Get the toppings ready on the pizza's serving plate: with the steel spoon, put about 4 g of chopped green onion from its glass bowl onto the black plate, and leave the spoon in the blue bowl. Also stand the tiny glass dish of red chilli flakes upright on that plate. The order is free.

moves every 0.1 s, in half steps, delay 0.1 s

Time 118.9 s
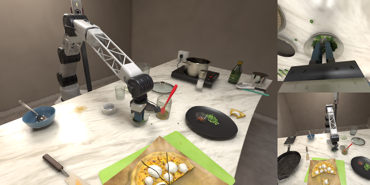C529 R505622396500600500457500409015e401519501

hold
hold
hold
R500482500
R500458500500500500508
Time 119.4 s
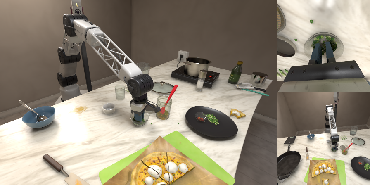C529 R505622396500600500457500409015e401519501

R494428499
R484414499500500500528
R473412499500502500500
R465420498500502500528
R459428497500502502500
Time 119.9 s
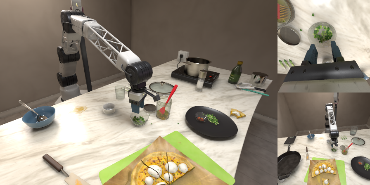C529 R502604396501600500457500410043e396514504

R459430497500502502525
R459432499500504500500
R459434497500504500517
R465442498
R473456499
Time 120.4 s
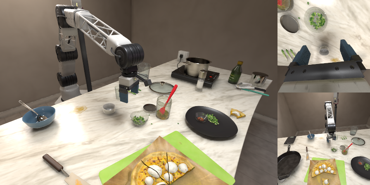C529 R491586396500600500455500411094e387507509

R486478501
hold
R500500500
hold
hold
